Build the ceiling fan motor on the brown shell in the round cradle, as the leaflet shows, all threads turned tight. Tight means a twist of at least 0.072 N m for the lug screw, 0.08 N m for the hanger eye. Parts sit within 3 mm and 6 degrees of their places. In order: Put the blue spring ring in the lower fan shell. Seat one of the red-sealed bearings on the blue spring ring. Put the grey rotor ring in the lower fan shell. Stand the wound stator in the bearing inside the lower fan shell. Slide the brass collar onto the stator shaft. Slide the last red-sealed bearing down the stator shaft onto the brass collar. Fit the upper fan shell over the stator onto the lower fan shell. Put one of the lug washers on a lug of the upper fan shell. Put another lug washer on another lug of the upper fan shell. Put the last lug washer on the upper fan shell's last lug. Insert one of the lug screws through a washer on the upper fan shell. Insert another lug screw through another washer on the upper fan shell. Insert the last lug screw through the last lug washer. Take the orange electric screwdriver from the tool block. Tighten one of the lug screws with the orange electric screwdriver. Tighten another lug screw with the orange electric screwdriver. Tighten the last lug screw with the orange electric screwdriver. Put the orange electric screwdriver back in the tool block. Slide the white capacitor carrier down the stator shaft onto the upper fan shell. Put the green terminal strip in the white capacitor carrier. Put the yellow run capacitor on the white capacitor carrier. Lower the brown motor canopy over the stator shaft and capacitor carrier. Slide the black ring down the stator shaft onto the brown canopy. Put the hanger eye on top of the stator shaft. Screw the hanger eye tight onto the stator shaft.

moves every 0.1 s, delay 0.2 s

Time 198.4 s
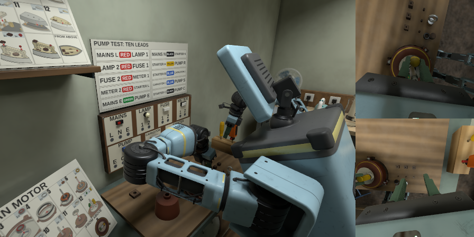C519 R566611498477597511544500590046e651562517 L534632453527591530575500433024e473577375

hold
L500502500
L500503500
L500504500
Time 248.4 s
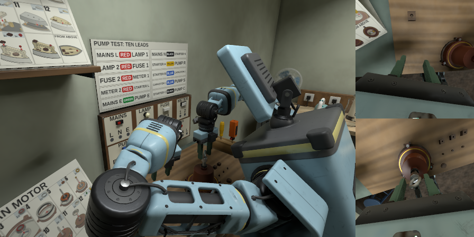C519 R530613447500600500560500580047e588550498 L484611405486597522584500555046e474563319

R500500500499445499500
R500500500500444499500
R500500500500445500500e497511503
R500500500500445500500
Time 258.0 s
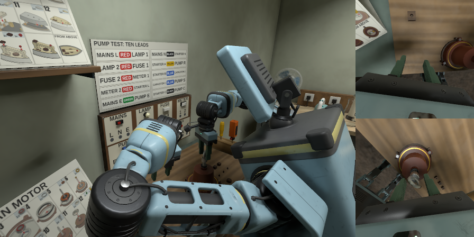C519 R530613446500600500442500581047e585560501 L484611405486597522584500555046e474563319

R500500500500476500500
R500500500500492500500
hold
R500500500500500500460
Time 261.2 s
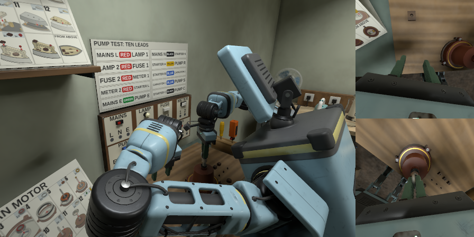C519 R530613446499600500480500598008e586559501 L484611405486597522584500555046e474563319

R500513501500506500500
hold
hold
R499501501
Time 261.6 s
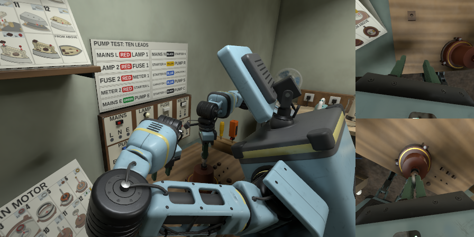C519 R530613446499600500495500600008e586558500 L484611405486596522584500555046e474563319

R499501501500501499522
hold
R501501500
hold
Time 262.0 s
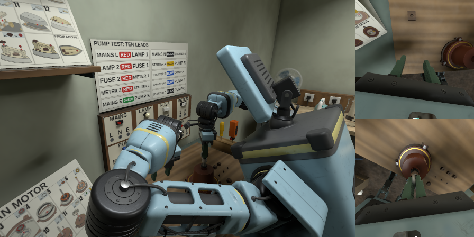C519 R530613447500600499497501600015e586558500 L483611405486597522584500555046e474563319

hold
hold
R500492500
R500482500
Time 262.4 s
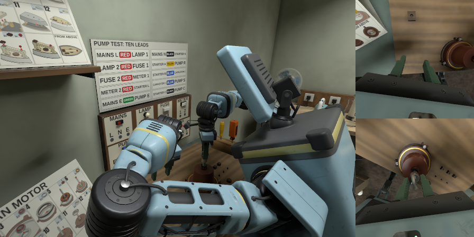C519 R530613446500600500497500600030e586558500 L484611405486597522584500555046e474563319

R500465501
R503454505500500500510
R517460521
R532475538500500500525
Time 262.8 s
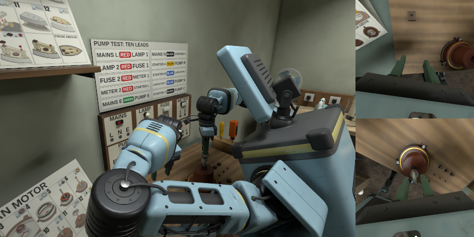C519 R530603447500600500497500600030e588552499 L483611405486597522584500555046e474563319

R541486548e552501530
R541494548500500500506e553505527
R540498546
R535501540500500499500
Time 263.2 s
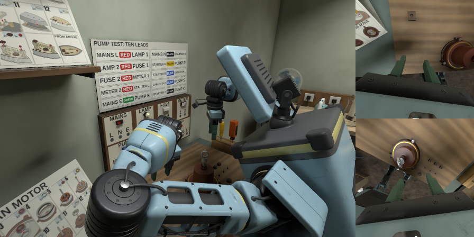C519 R542593460499600500497500600059e602551507 L484611405486597522584500555046e474563319

R525506528
R513510516
R505510507
R501507502
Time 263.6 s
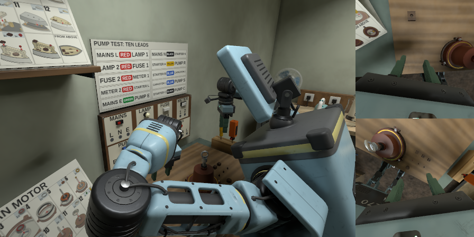C519 R556593477499600500497500600060e621556515 L484611405486597522584500555046e474563319

hold
R500501500
hold
hold
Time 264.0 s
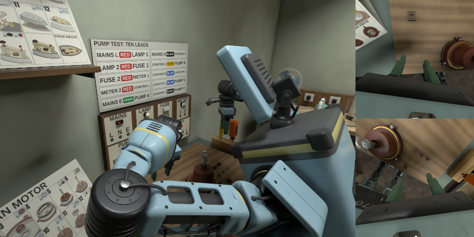C519 R558596479500600500497500600060e623558516 L484611405486597522584500555046e474563319

hold
hold
hold
hold
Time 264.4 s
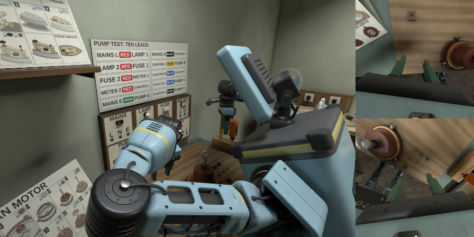C519 R558596479500600500497500600060e623558516 L484611405486597522584500555046e474563319

hold
hold
hold
hold
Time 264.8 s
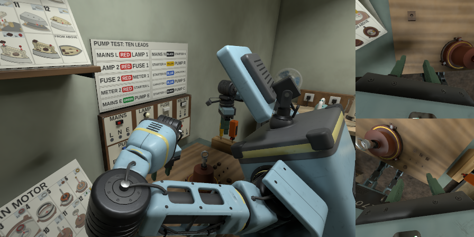C519 R558596479500600500497500600060e623558516 L484611405486597522584500555046e474563319

done
